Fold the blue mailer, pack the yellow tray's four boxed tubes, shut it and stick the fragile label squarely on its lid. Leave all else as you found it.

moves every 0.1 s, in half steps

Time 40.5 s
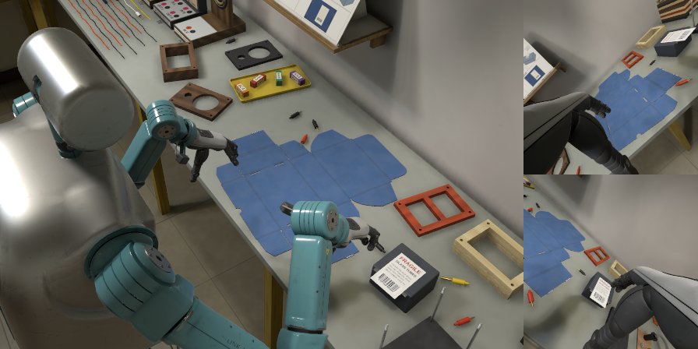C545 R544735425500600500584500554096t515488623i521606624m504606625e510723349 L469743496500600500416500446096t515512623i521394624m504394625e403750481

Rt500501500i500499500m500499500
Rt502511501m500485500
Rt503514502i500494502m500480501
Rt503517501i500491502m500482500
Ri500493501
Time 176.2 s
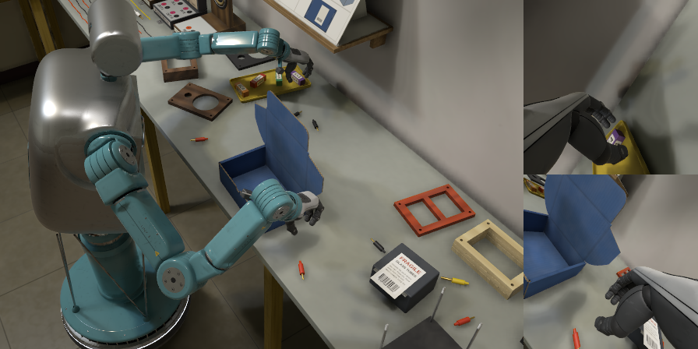C545 R524758464504600504573494569035t516522624i521572625m504571625e456759428 L528781651501598522411511455044t515483624i521424626m505423626e435748646

L497502583508470498500e503488504
L498500561505478498500e503488504
L499500531504488497500
L501500507
hold
hold
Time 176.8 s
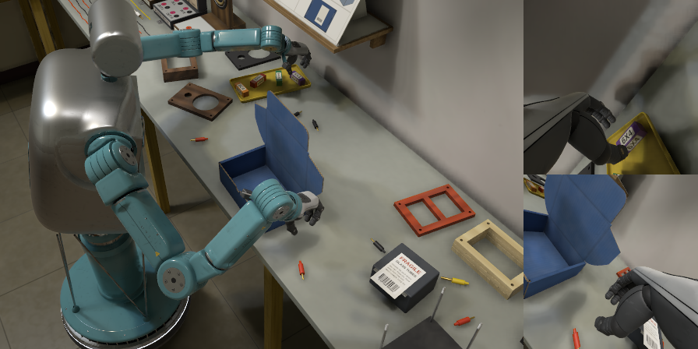C545 R524758464504600504573494569035t516522624i521572625m504571625e456759428 L528781661499597525419514444044t515483624i521424626m505423626e436746646

hold
L502516501t500497500i500502500m500502500
L502532501500502500500t500494500i500506500m500506500
L502540501
L503534499t500496500i500506500m500506500
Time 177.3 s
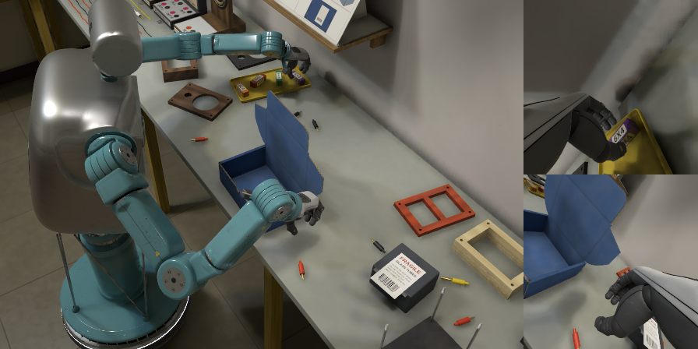C545 R524758464504600504573494569035t516522624i521572625m504571625e456759428 L528787662500597525418514444034t515478624i521429626m505429626e436749645

L503522499t500496500i500506500m500506500
Li500506500m500506500
Lt500496500i500506500m499506500
Lt500496500i500506500m499506500
Lt500496500i500506500m500506500
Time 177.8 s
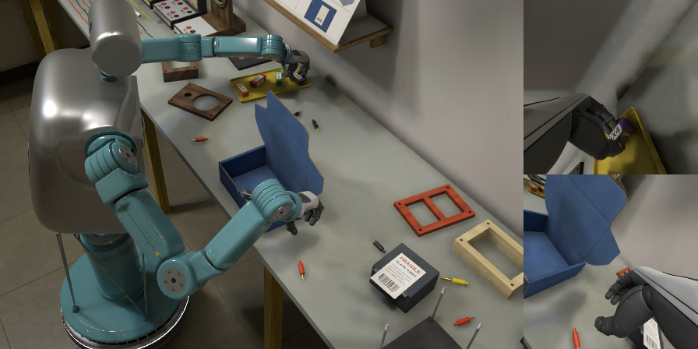C545 R524758464504600504573494569035t516522624i521572625m504571625e456759428 L529789662500597525418514444021t515473624i521437626m504437626e436750645

Lt500501500m500506500
Lt500496499i500503499m500501499
Lt501491498i500504498m500501498
Lt501487497i499505498m500502498
L499498502
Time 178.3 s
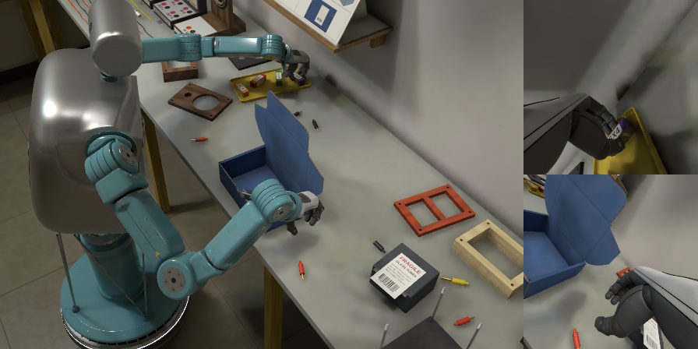C545 R524758464504600504573494569035t516522624i521572625m504571625e456759428 L529789662500597525418514444018t515472624i521439626m504439625e436750645

L500484500i499507498m500504499
L500468500
L500458500
L500460500
L500474500
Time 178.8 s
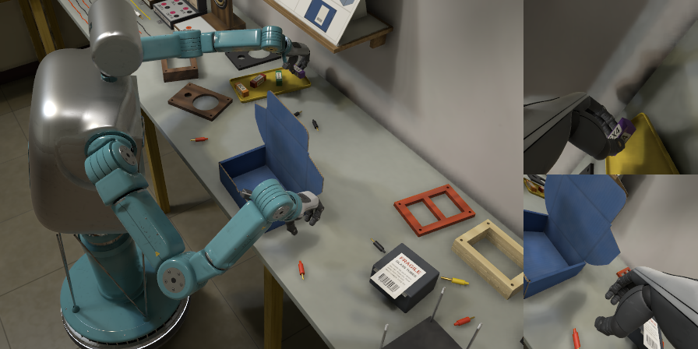C545 R524758464504600504573494569035t516522624i521572625m504571625e456759428 L529781662500597525418514444018t515472624i521439626m504439626e436747646

hold
hold
hold
L484492475500510500500
L469484449500522500500
L456476430500530500500e457502536
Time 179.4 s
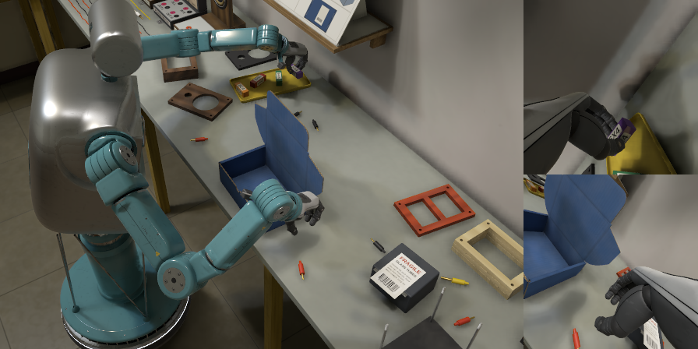C545 R524758464504600504572494569035t516522624i521572625m504571625e456759428 L526778657502597525414514451018t515472624i521439626m504439626e433747648

L451474420499536502500
L447474414499538502500
L446478411499538502500
L446484411499538502500
L445488413499538502500
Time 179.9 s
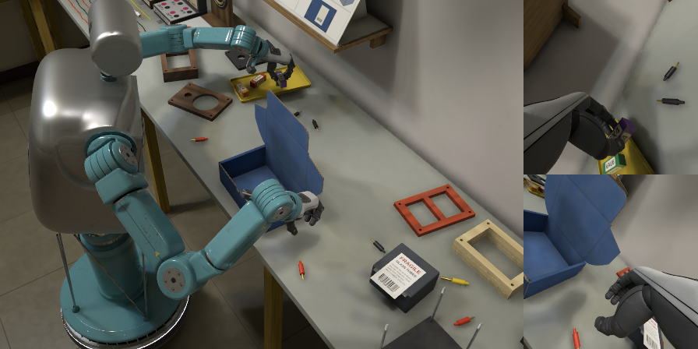C545 R524758464504600504572494569035t516522624i521572625m504571625e456759428 L512772634510597524403514481018t515472624i521439626m504439626e423748656

L445492413499538502500
L445492413500538500500
L446494411500538500500e486498508
L448492412497538501500t499489498i500507498
L448492412497538501500
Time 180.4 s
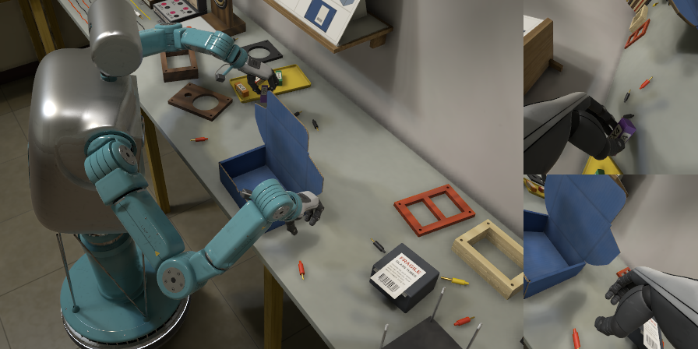C545 R523758464504600504572494569035t516522624i521572625m504571625e456759428 L498770611517597519402514515018t515472624i521439626m504439626e419748658

L447494414499538502500
L447494414499538502500
L447492414499538502500
L447492414500538500500
L450494413500538500500t501488497
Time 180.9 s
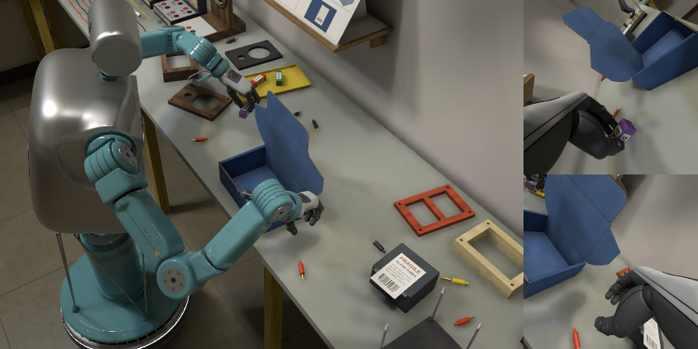C545 R524758464504600504573494569035t516522624i521572625m504571625e456759428 L484768588522597512413514548018t514472625i521440625m504439626e422750656

L457494408499538502500
L469492403499536502500
L493492400500532500500e564502446
L519494401500528500500e570498436
L540494403499522502500e568496428
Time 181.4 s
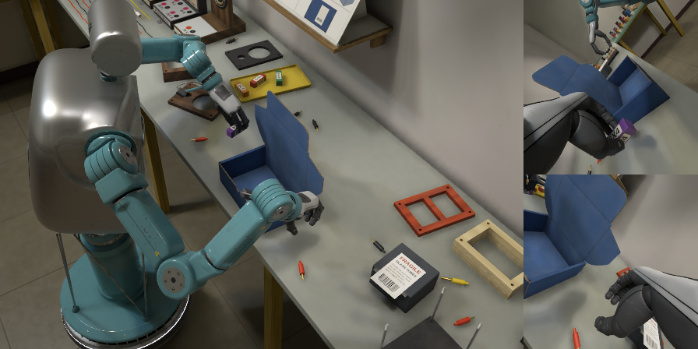C545 R523758464504600504573494569035t516522624i521572625m504571625e456759428 L479767565525597506430514570018t514472625i521440626m504439626e436751643

L553494408497516501500e562496425
L560494412498514499500
L564496414498514499500
L564494414498512499500
L564496414499512497500
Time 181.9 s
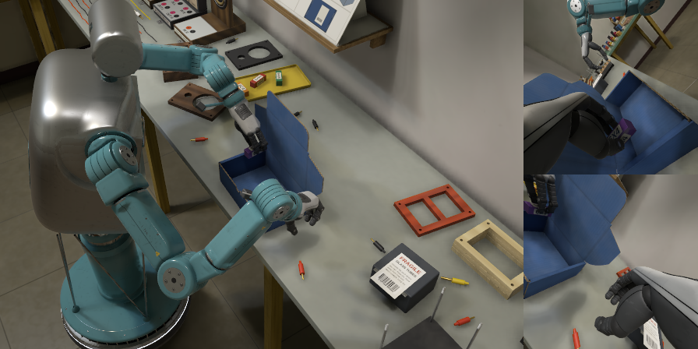C545 R524758464504600504573494569035t516522624i521572625m504571625e456759428 L495765539524597501442513581018t514472625i521440626m504439626e451748622

L564502417501512498500
L561512424498512499500
L542540445498508499500t502489497
L524568470498504499500
L512586491
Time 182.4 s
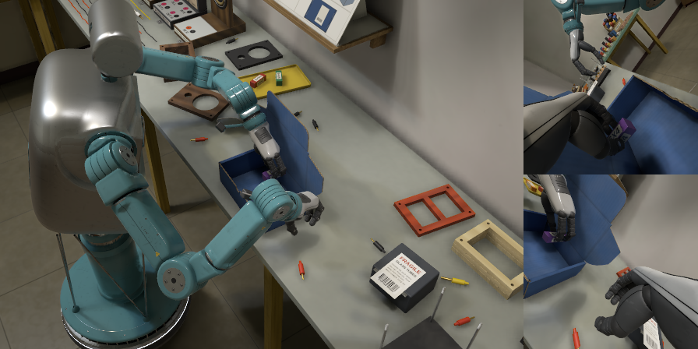C545 R524758464504600504573494569035t516522624i521572625m504571625e456759428 L507773521524597499450513585018t515472625i521440626m504439626e455749606

L504588500
L501572503
L500552500
L500526500
hold
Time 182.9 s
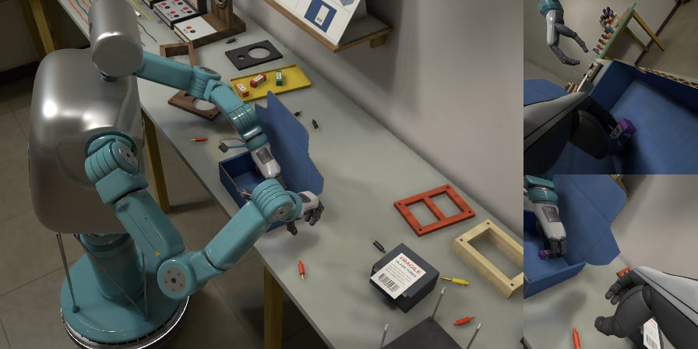C545 R524758464504600504573494569035t516522624i521572625m504571625e456759428 L507789521524597499450514585018t515472625i521440626m504439626e452758606

hold
L500500500
Lt501491498i500505499m500503499
Lt500497500i500502500m500501500
Lt500501500i500499500m500499500
Lt500501500m500499500
